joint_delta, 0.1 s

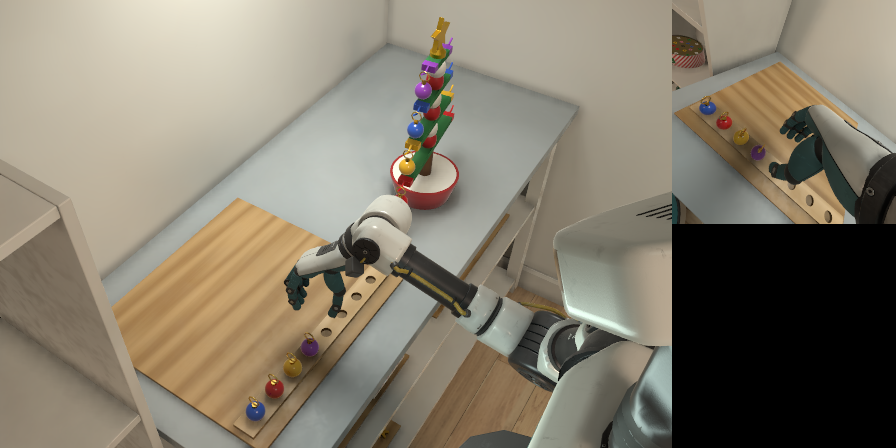R joints 13 27 99 44 -75 -4, 499 -309 120, -5 21 -98, 97 23 0, 48, tips 15 15 124, 21 78 125, 4 78 125, -12 79 122, -28 81 109. Torso joints 392. Base. Camera 62 316 1074, 38 -60 -70, -85 -53 0

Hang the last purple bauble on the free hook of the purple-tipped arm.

R500478480502511491501t500500500i500500500m500500500r500500500l500500500 B500500500
